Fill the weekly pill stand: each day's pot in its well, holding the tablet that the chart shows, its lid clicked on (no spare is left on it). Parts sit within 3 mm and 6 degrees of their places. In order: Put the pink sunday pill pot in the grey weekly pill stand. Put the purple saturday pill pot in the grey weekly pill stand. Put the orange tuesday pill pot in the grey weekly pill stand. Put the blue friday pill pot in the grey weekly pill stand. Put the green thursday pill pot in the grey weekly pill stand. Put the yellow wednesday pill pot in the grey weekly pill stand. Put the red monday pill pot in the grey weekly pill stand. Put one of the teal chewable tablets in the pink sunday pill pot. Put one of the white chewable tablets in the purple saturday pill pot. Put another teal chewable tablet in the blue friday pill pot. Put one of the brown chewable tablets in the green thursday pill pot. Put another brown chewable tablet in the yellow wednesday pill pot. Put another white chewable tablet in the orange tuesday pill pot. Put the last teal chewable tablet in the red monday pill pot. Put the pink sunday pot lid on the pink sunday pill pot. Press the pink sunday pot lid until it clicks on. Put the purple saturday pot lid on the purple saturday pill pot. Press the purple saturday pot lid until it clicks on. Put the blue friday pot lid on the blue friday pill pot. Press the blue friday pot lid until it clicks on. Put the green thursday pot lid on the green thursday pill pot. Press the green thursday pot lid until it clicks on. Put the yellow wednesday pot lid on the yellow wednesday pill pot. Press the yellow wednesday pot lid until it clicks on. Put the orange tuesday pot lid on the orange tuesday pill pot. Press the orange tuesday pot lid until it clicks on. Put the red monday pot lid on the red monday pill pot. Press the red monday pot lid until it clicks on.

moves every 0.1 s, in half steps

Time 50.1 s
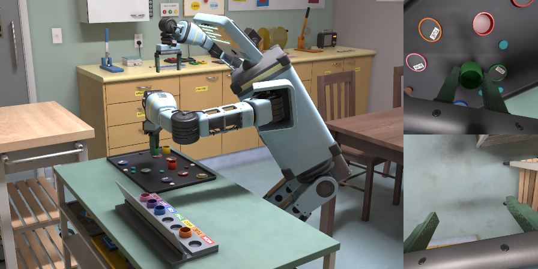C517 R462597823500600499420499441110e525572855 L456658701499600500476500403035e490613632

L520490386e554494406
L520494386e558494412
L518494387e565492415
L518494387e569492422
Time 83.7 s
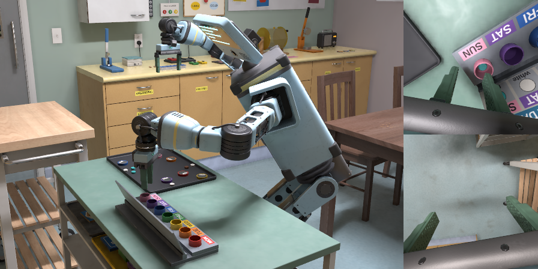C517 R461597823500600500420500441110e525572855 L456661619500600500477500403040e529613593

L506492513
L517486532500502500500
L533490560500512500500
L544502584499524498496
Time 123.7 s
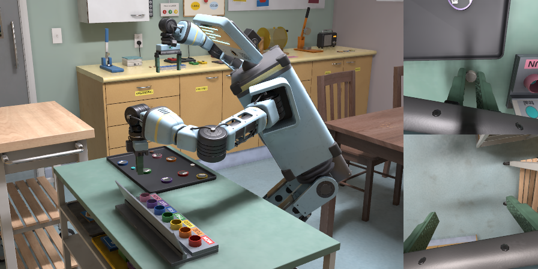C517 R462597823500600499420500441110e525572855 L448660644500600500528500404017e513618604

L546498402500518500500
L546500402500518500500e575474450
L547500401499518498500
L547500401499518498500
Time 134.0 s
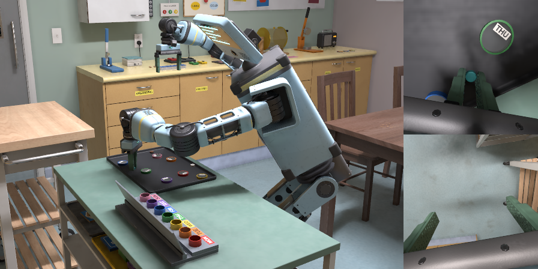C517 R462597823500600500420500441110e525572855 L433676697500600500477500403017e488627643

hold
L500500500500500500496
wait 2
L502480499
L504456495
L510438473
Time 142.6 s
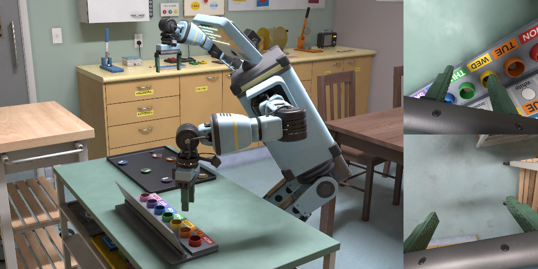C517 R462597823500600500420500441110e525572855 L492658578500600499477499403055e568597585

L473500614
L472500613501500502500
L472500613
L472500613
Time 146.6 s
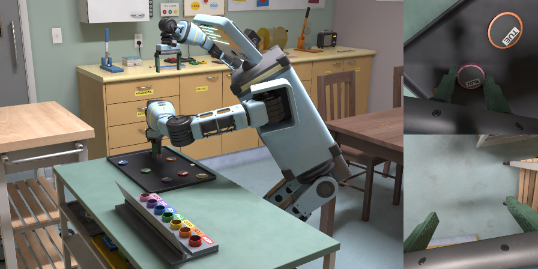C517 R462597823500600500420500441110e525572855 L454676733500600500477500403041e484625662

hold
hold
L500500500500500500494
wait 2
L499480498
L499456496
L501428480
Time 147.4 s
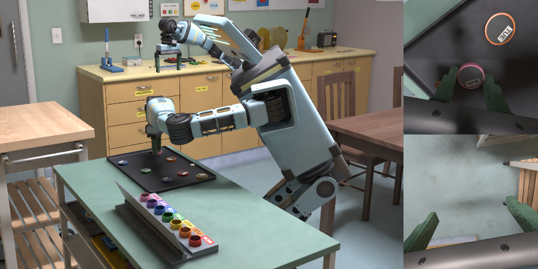C517 R461597823500600500420500441110e525572855 L454669732500600500477500403041e483623662

L501418460e497456461
L499432430
L501458404
L500480390
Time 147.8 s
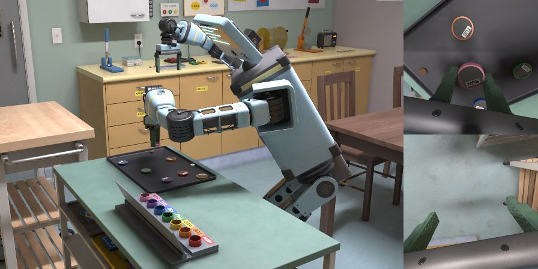C517 R462597823500600499420499441110e525572855 L454657716500600500477500403041e484616649

L501490387
L500494385e538496402
L501496387e541492410
L500496385e547492413
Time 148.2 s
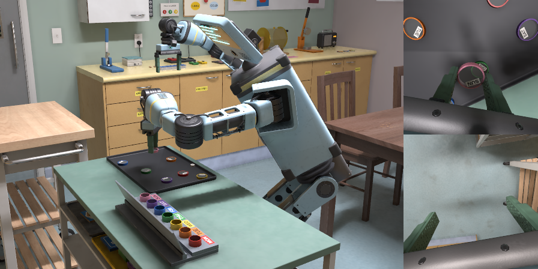C517 R462597823500600499420500441110e525572855 L455655691500600500476500403041e492615628

L501498387e551494420
L500498385
L501498387
L501500387
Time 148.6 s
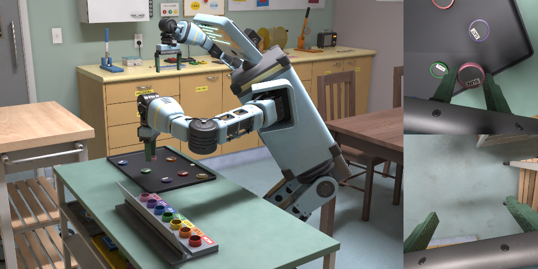C517 R462597823500600499420499441110e525572855 L455655666500600500476500403041e504614611

L499502388
L500502385
L500502385
L500504385e556486458
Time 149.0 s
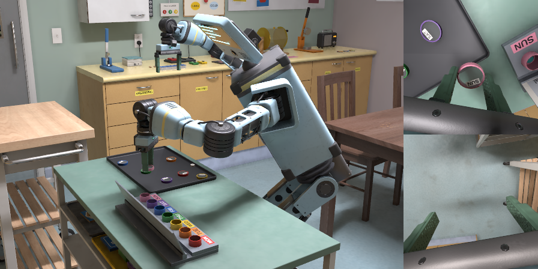C517 R462597823500600499420500441110e525572855 L455655642500600500476500403041e516613600

L501506387
L501504387
L501504394
L500506414
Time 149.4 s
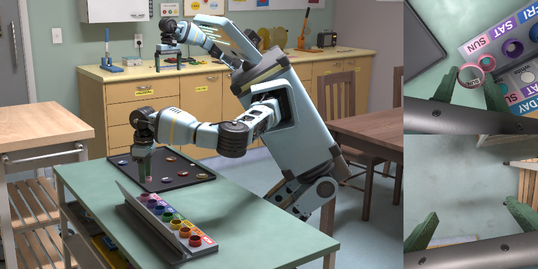C517 R462597823500600499420499441110e525572855 L455657619500600501477501403041e526611594

L499504440
L499502471
L499500491
L500500500
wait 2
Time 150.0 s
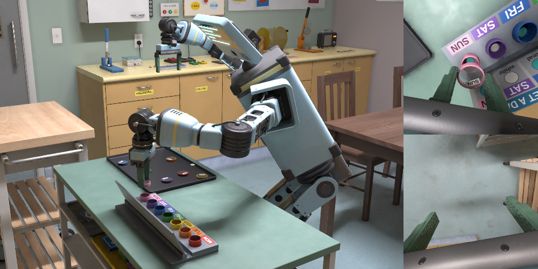C517 R462597823500600500420500441110e525572855 L455657613500600500477500403041e529611593

hold
L500522500
L501544502
L501546502
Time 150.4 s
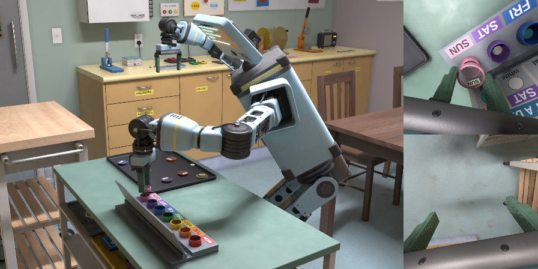C517 R462597823500600500420500441110e525572855 L455663613500600500477500403041e529612593

L500532500
L500520500
L500512500
L500510500
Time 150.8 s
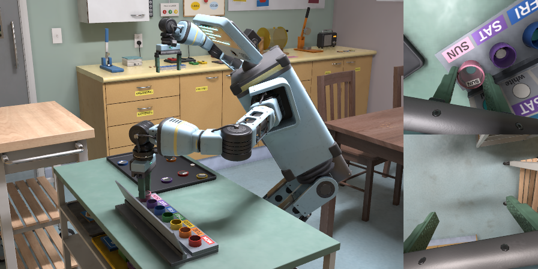C517 R462597823500600500420500441110e525572855 L455667613500600500477500403041e529613593

L500508500500500500510
L500504500500500500507
hold
L500500500
L500498500
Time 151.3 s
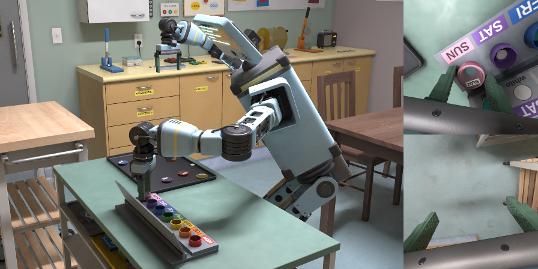C517 R462597823500600500420500441110e525572855 L455668613500600500477500403048e529613593

L500490500
L500480500
L500484500
hold
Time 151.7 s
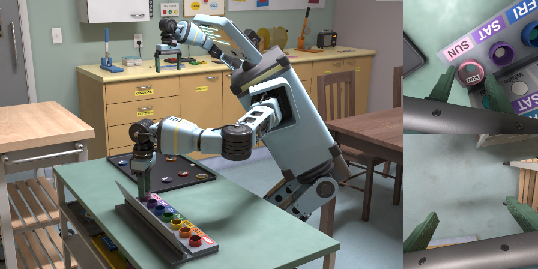C517 R462597823500600500420500441110e525572855 L455665613500600500477500403048e529613593

hold
L500500500500500500476
hold
hold
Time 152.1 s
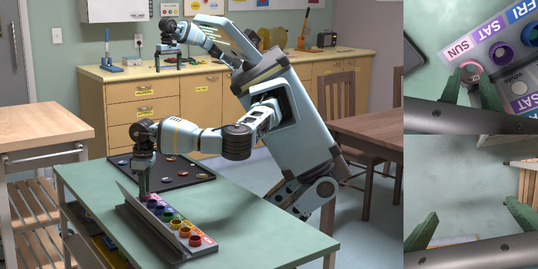C517 R462597823500600500420500441110e525572855 L455665613500600500477500403024e529613593

hold
L500502500
L500508500
L500514500
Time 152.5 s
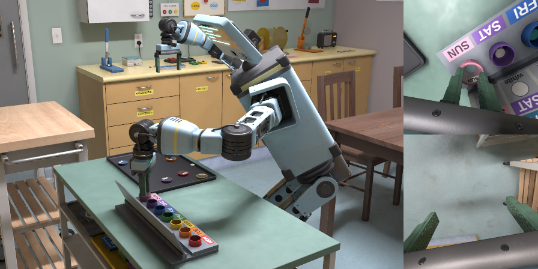C517 R462597823500600500420500441110e525572855 L455666613500600500477500403024e529613593

L500518500
L500522500e500498500
L500526500
L500530500
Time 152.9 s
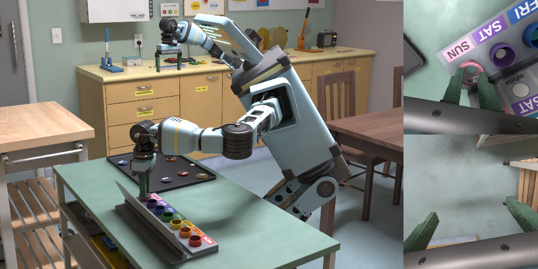C517 R462597824500600499420499441110e525572855 L455666613499600500477500403024e529612593

hold
hold
L500510500
L501492502
L506476523
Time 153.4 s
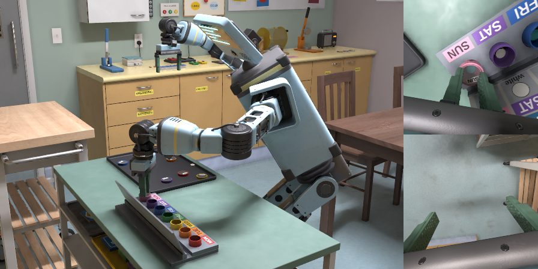C517 R461597823500600500419500441110e525572855 L455666614500600500477500403024e529612593

L513464547
L521470575
L525484595500500500531
L527494604
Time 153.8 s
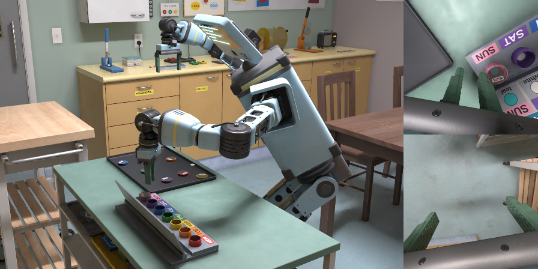C517 R462597823500600500420500441110e525572855 L459660628500600500477500403024e528612593

L528500605e472502515
L529504607
L528508605
L527520601
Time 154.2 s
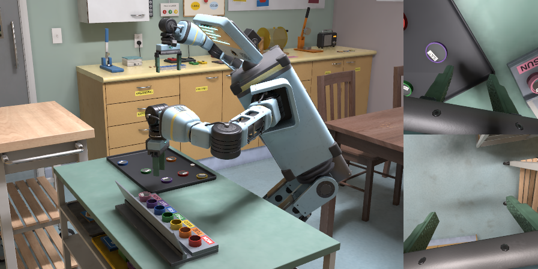C517 R462597823500600500420500441110e525572855 L465661651500600499477499403055e520614598

L523530589
L517536562
L509536530
L505524511
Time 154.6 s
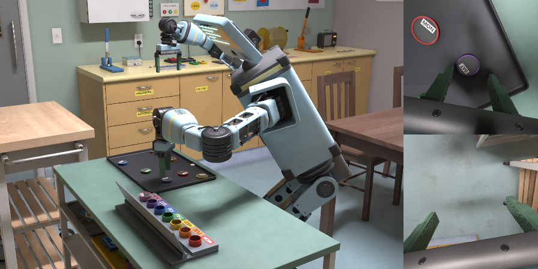C517 R461597823500600500420500441110e525572855 L469668664500600499477499403055e515618602

L502510503
hold
hold
L500514500
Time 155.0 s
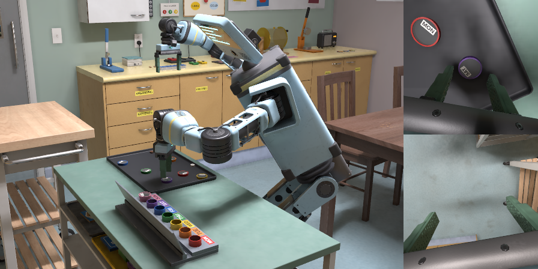C517 R462597823500600500420500441110e525572855 L469669665500600500477500403055e515619603

L503528500
L503534500
L501528502e502504499
L501518502
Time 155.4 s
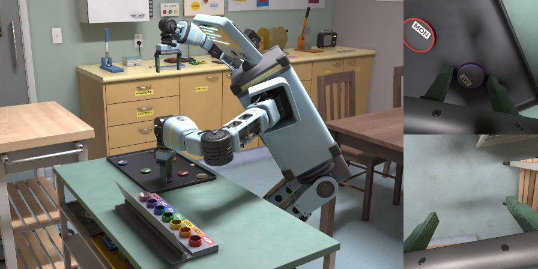C517 R462597823500600500419500441110e525572855 L470676665500600500477500403055e515621603

hold
hold
L499500498500500500481
hold
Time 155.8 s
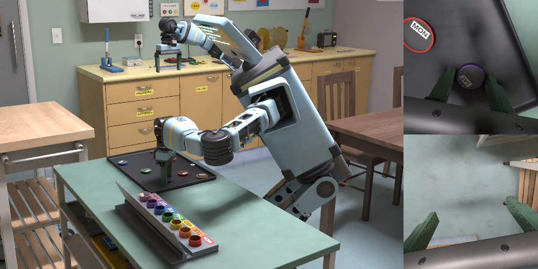C517 R462597823500600500420500441110e525572855 L470676665500600500477500403042e515621603

L500500500
hold
hold
L500500500500500500495
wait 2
L500480500
L500458497
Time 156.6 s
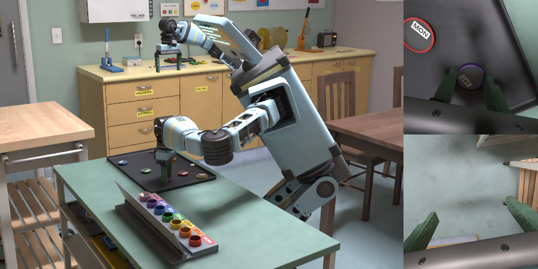C517 R461597823500600500420500441110e525572855 L470674665500600500477500403040e515620602

L498434487
L495420469
L493430441
L492450415
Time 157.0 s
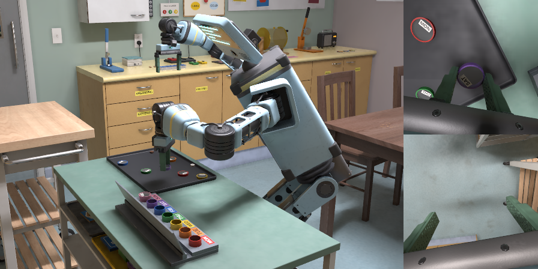C517 R462597823500600499420500441110e525572855 L469659658500600500477500403040e518614599

L488472400
L487486394
L488498393e551482471
L487500392e547480477
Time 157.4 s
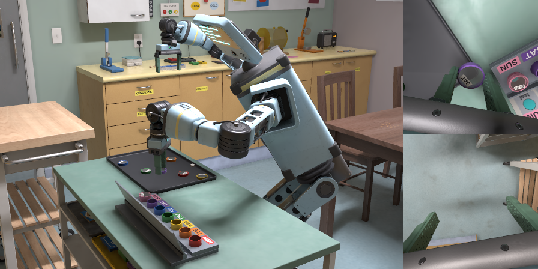C517 R461597823500600499419500441110e525572855 L466656636500600500477500403040e529610592

L487500394
L488502396
L488506396
L488506400
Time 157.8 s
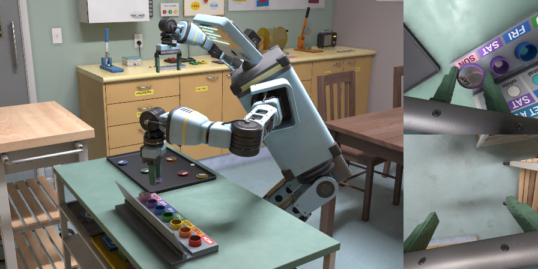C517 R462597823500600500420500441110e525572855 L464656613500600501477501403040e537609589

L492506423
L493504449
L495502476
L500500493
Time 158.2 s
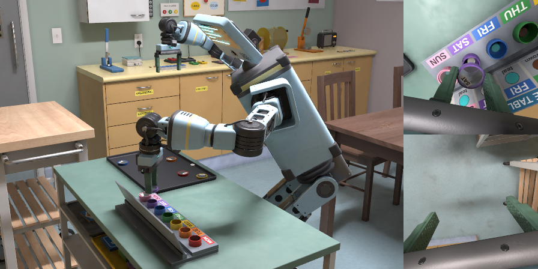C517 R462597823500600500420500441110e525572855 L462657601500600500477500403040e538609589

hold
hold
L498524501
L498544501
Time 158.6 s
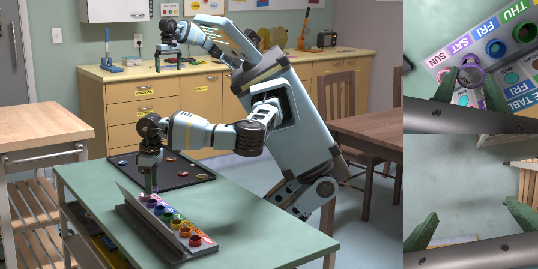C517 R462597823500600500420499441110e525572855 L462659601500600500477500403040e538609589

L500546500
L500532500
L500520500
L500512500
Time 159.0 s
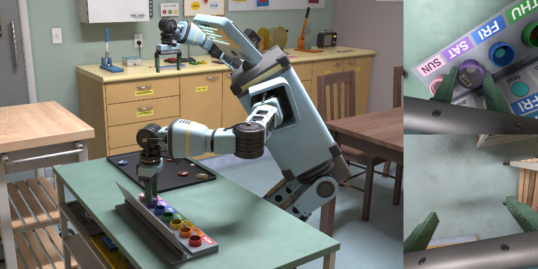C517 R462597823500600500420500441110e525572855 L462666601500600500477500403040e538610589

L500510500
L500508500500500500510
L500506500500500500508
hold
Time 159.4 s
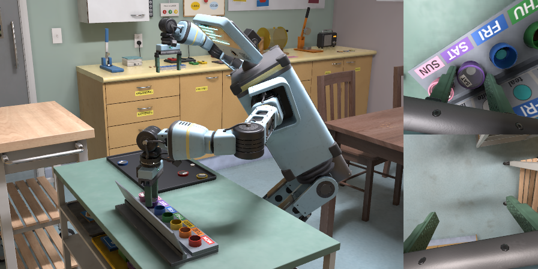C517 R462597823500600500420500441110e525572855 L462668601500600500477500403048e538611589

hold
L500498500
L500488500
L500480500
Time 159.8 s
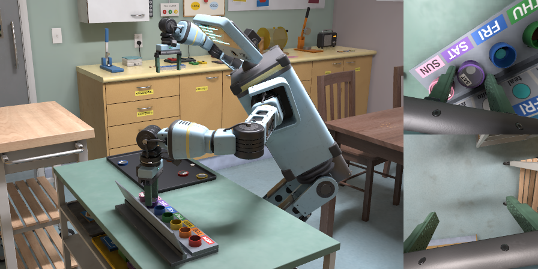C517 R461597823500600500420500441110e525572855 L462666601500600500477500403048e538610589

L500484500
hold
hold
L500500500
L500500500500500500476
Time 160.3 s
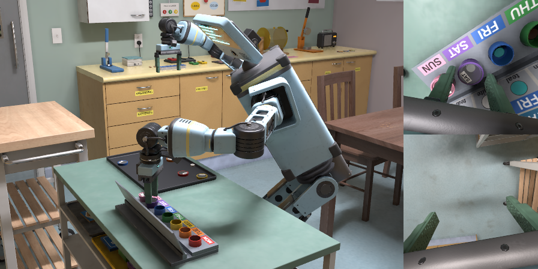C517 R462597823500600500420500441110e525572855 L462665601500600500477500403048e538610589

hold
hold
hold
hold
L500508500
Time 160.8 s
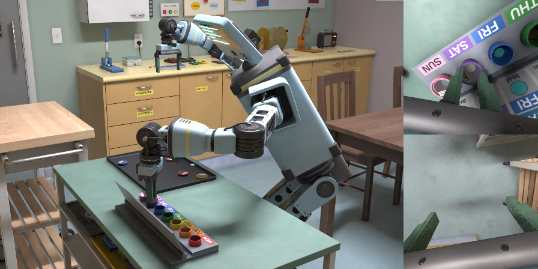C517 R462597823500600500420500441110e525572855 L462665601500600500477500403024e538610589

L500514500
L500518500
L500522500
L500528500
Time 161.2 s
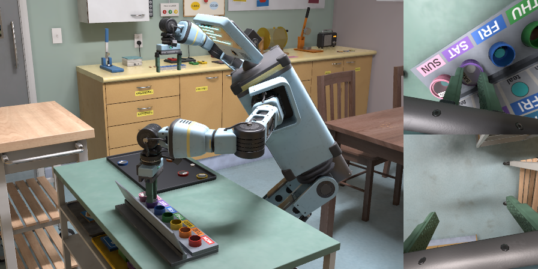C517 R462597824500600499420499441110e525572855 L462666601499600500477500403024e538610589

L500530500
L500530500
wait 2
L500510500
L498492504
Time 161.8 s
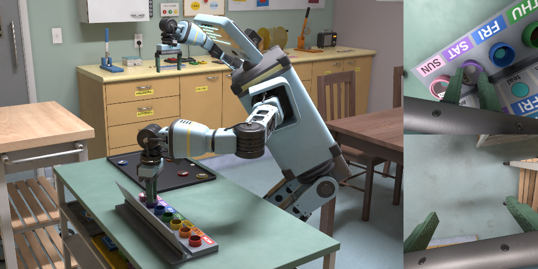C517 R462597824500600499420499441110e525572855 L462666601500600500477500403024e538611589

L490476524
L481466553
L472474578500498500500e454498518
L463486597500496500531
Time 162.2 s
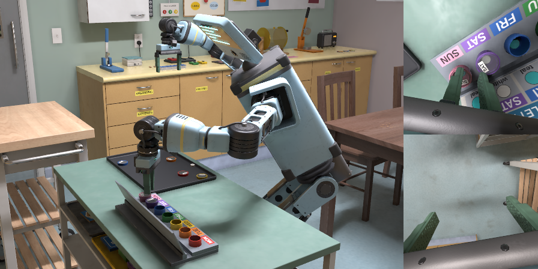C517 R462597823500600500419499441110e525572855 L459661611500600500477500403024e533611591

L457492606500496500500
L458494608500496500500
L460494607500496500500
L460496607500494500500
